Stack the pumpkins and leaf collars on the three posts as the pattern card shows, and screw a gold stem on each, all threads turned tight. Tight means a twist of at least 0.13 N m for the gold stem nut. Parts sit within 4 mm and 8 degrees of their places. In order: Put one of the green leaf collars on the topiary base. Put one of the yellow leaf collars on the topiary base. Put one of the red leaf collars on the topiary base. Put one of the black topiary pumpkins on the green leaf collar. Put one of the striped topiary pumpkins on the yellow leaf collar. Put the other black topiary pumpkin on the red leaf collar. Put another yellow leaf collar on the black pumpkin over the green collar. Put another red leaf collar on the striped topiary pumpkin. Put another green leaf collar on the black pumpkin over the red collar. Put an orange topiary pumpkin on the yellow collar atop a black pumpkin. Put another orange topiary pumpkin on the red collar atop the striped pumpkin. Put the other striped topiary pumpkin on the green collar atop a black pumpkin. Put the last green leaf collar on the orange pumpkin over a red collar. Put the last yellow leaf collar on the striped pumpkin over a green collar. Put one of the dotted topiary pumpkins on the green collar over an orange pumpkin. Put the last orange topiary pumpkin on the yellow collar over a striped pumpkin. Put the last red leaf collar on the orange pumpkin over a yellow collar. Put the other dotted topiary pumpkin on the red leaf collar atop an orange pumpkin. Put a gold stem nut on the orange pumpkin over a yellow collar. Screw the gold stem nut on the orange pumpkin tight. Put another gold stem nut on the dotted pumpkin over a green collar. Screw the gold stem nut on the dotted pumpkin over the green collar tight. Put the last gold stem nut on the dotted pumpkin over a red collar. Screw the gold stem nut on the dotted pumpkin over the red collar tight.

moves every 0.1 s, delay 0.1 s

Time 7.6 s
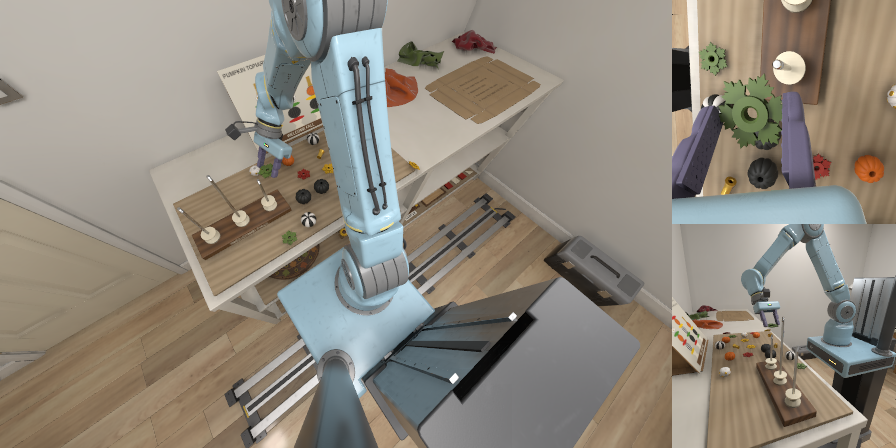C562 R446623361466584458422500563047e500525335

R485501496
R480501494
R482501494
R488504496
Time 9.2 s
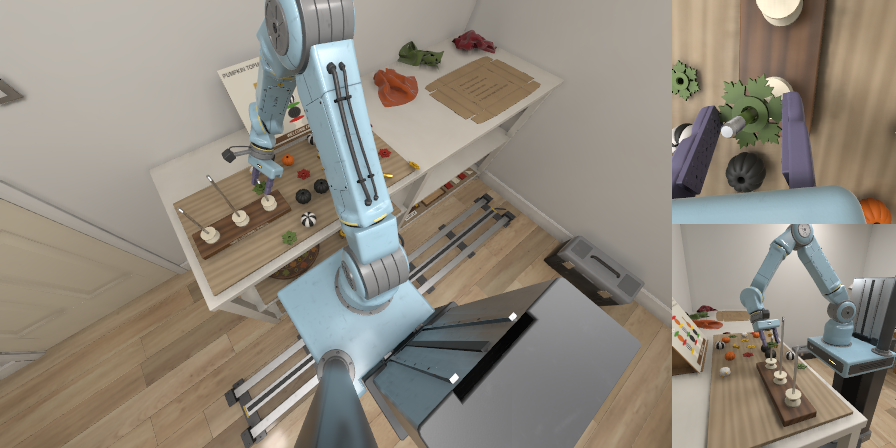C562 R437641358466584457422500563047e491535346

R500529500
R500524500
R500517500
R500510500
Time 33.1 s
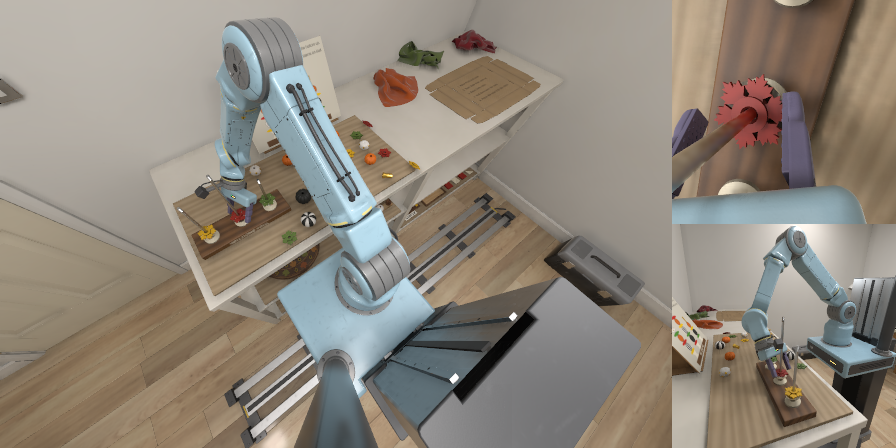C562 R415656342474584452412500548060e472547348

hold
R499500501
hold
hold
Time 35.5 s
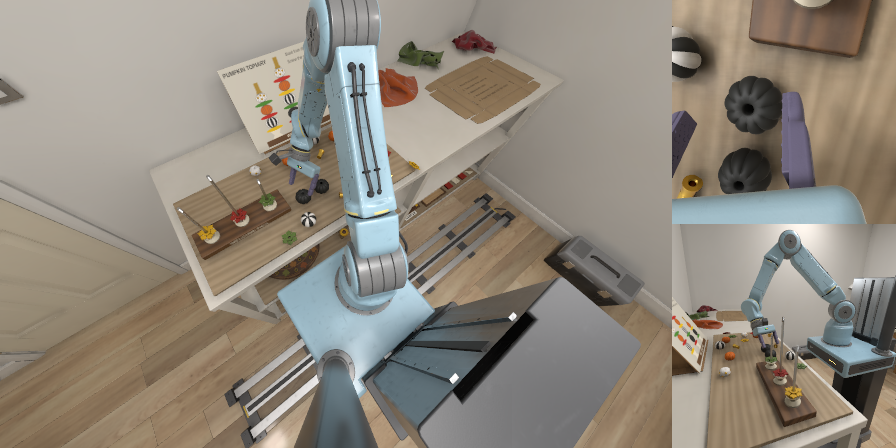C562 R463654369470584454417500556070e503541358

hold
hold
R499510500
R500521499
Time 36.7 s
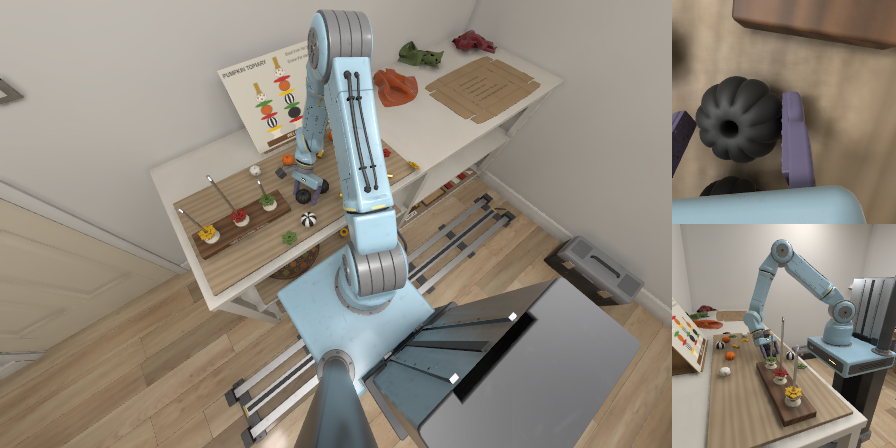C562 R464667368470584455417500556070e502551365

hold
R500500500500500500479
hold
hold
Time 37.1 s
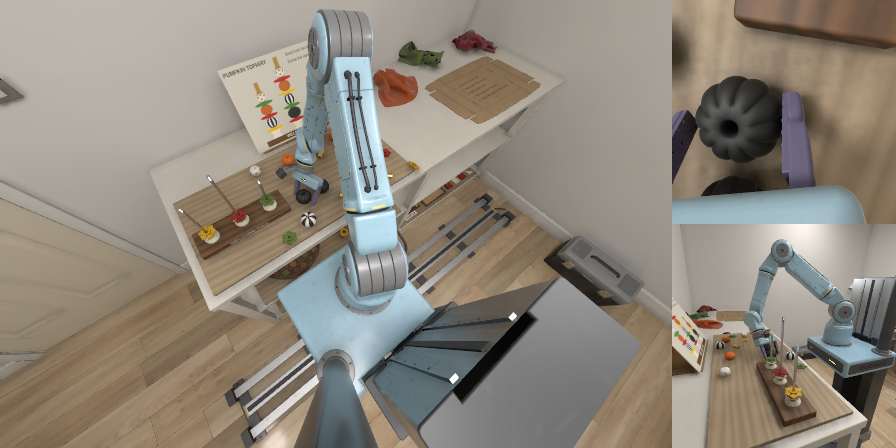C562 R464667368470584455417500556064e502551365

hold
hold
hold
R500500500500500500490
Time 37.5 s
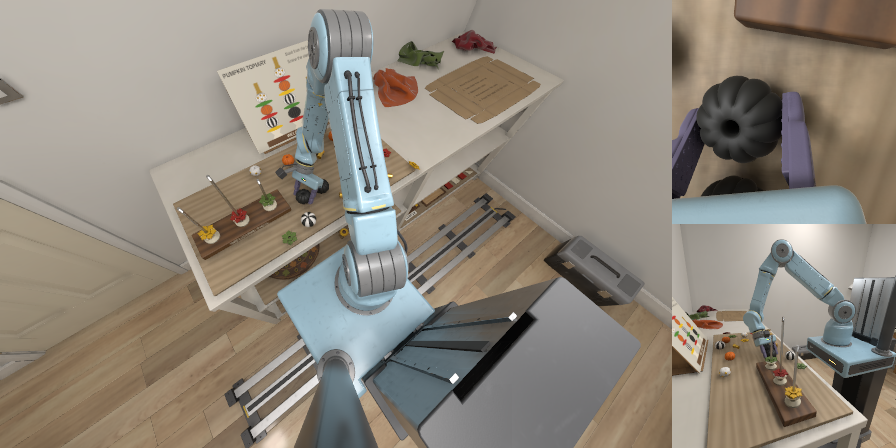C562 R464667368470584455417500556056e502551365

hold
hold
hold
hold
R500491500
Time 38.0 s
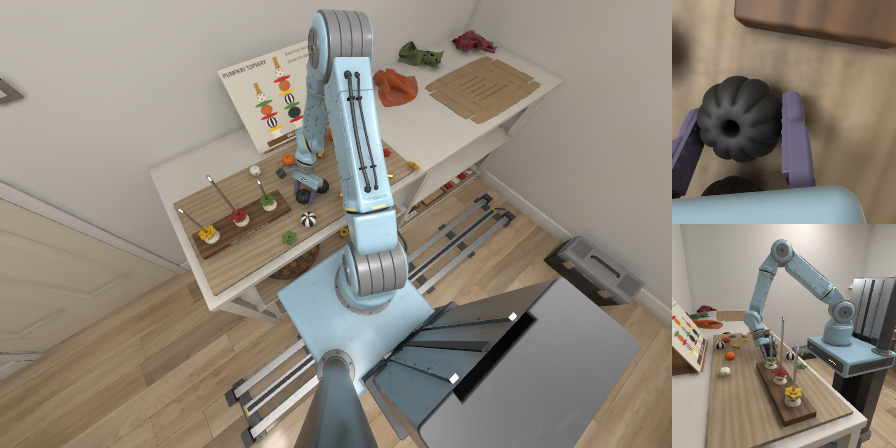C562 R464667368470584455417500556056e502551365

R500481500
R497469499500501500500
R492462497
R484457495500502500500
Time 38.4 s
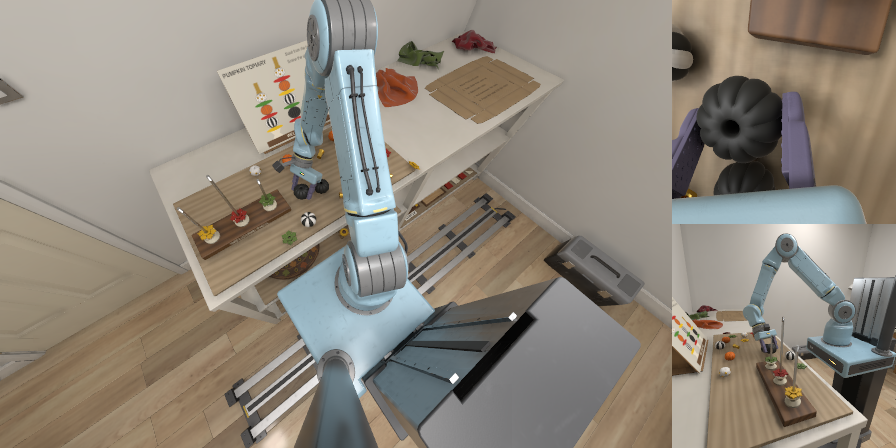C562 R463657368469584455417500556056e503545361

R478456494500503500500
R475456493500503500500
R475456493500503500500
R477459493500503501500
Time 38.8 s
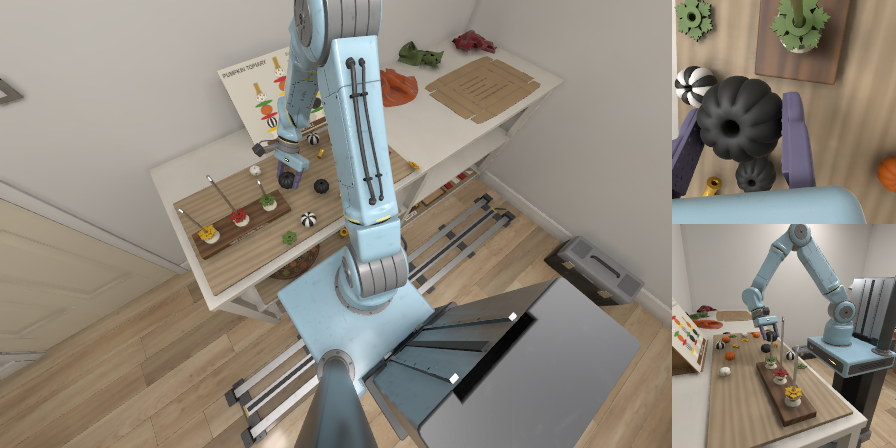C562 R454638365468584457420500560056e501533347

R480464495499502501500
R484472496499502500500
R488480497
R494490498
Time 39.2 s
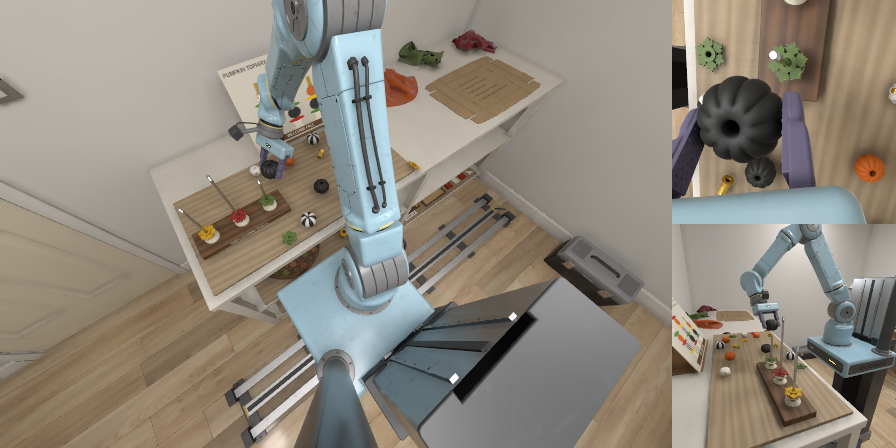C562 R446624362466584457422500563056e500526337

hold
hold
hold
R492501497
R484501494
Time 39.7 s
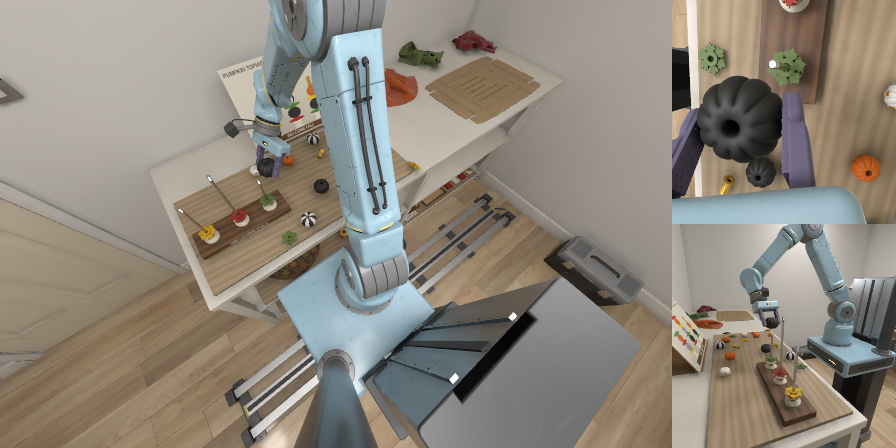C562 R445622362466584457422500563056e500526336

R480501493
R482500494
R487502495
R492504497
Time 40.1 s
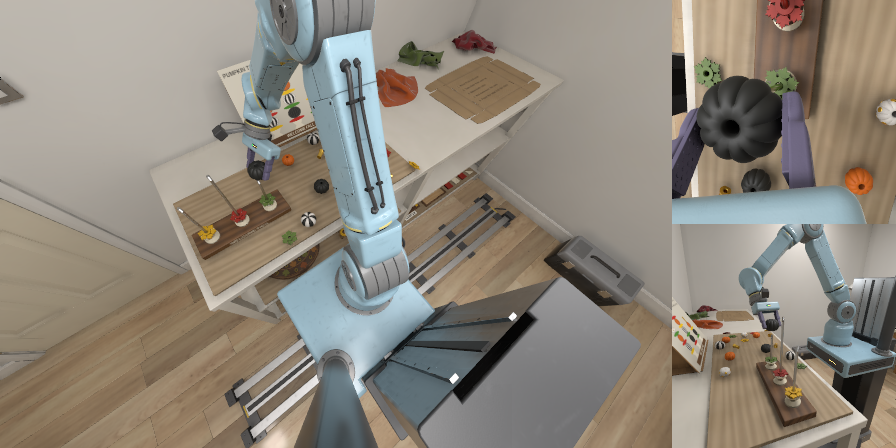C562 R437623359466584457422500563056e495527336

R497505499
R499506500
R500508500
R500509500
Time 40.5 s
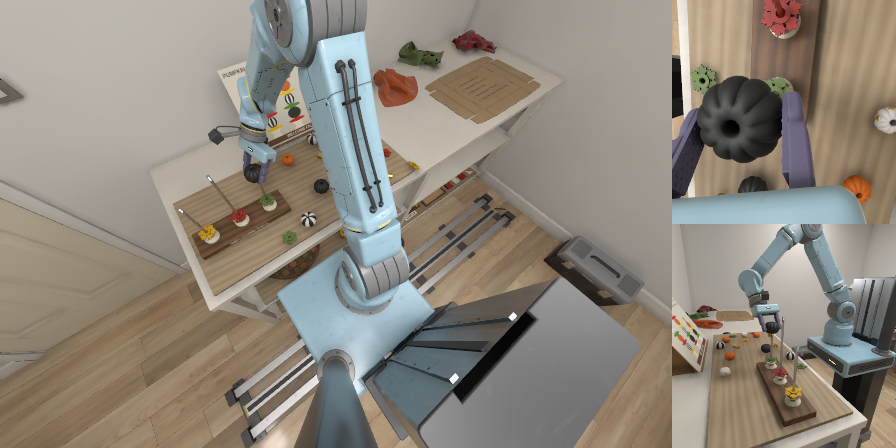C562 R436625359466584457422500563056e495528337

R500512500
R500516500
R500525500e497511515
R501534500
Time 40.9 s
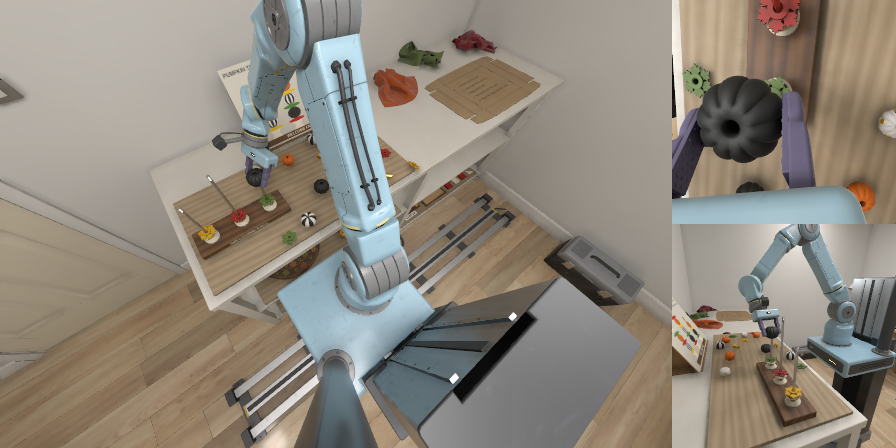C562 R436630359466584457422500563056e493530340

R501539500
R500538500
R500529500
R500519500
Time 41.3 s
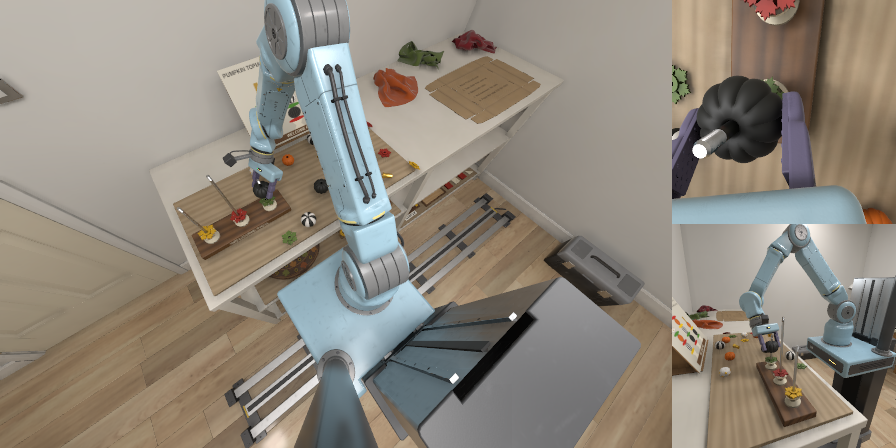C562 R436646359466584457422500562056e490538349

R500510500
R500505500
hold
R500501500500500500513
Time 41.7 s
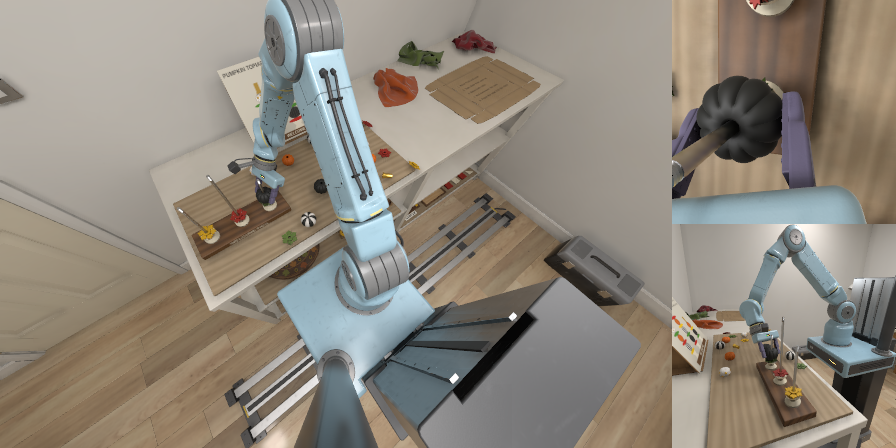C562 R436651359466584457422500562056e488541352

hold
hold
hold
hold
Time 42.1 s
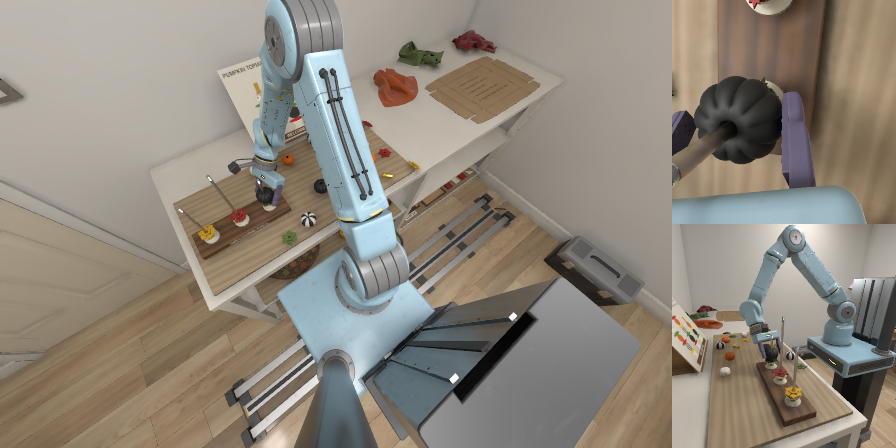C562 R436652359466584457422500562069e488541352

R498500502
R497500503
R498500502
hold
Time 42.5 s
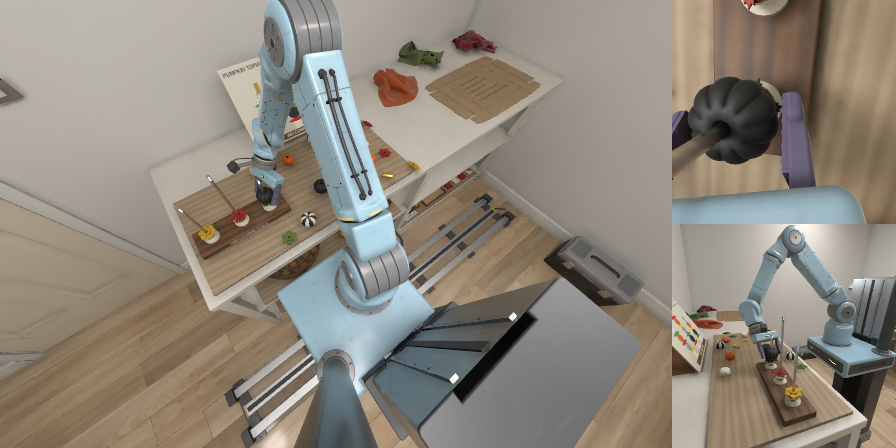C562 R435652359466584457422500563069e488542352

hold
R503492504
R508483508
R519476507500497500500
R529475503500493500500
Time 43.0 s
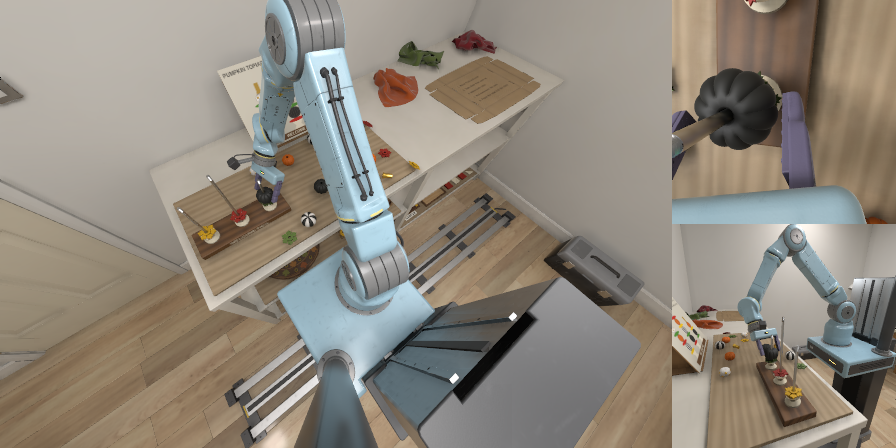C562 R436648361466584457422500562069e490540351

R539482492500488500500
R545493480500485500500
R543507472500484500500
R537517467500483500500
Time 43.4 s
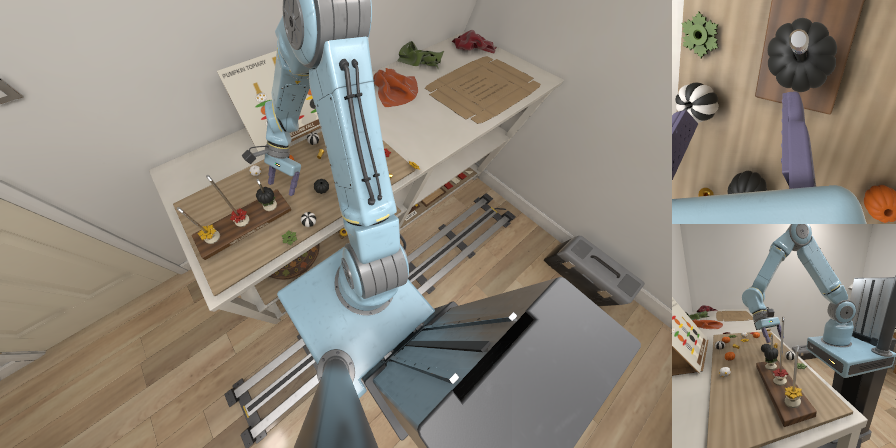C562 R452641358473584453413500549069e498533346

R531523467500483500500
R525523471500486500500
R516522481500491499500
R507519491500496499500
